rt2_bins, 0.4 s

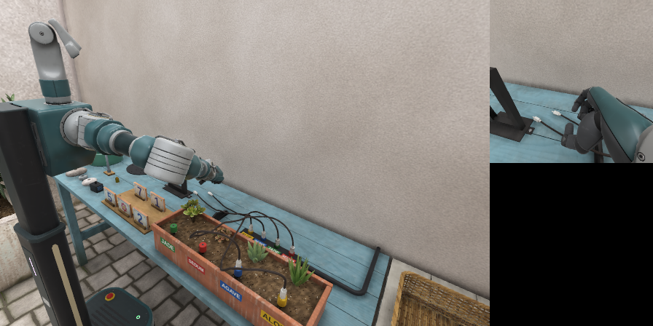R 433 -315 157, 23 54 -81, 97 -22 12, 14, tips 17 26 106, 17 67 108, 7 43 74, -10 40 66, -21 39 60. Base. Camera -375 -915 690, 82 42 -40, 48 -88 6

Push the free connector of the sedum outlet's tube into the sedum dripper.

0 142 133 117 120 134 124 219 128 128 128 128 128 128 128 128 128 128 128 128 128 128 128 128 128 128
